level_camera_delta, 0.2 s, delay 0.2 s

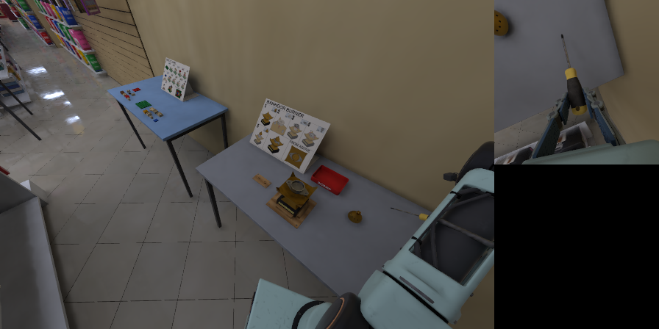R 745 617 302, 9 99 -5, 81 -4 59, 32. Base. Camera 750, 0 72 70, 100 0 0

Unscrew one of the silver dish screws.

R479459487462501476468
